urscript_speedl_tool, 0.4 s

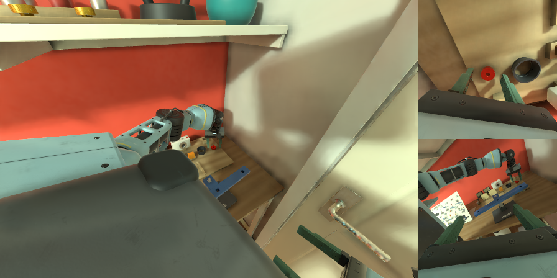R 171 347 83, -61 22 76, 78 33 53, 110. L 32 573 653, 0 100 0, -100 0 1, 62. Base. Head 51 39. Camera 615, 0 63 78, 100 0 0

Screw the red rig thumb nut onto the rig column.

speedl(in_tool([0.000, 0.000, 0.000, 0.00, 0.00, 0.00]), a=5) # right
rq_move(0) # right
speedl(in_tool([0.003, 0.002, 0.036, 0.00, 0.00, 0.00]), a=5) # left
rq_move(112) # left
set_base([0.000, 0.000, 0.000])
set_head([0.00, 0.00])
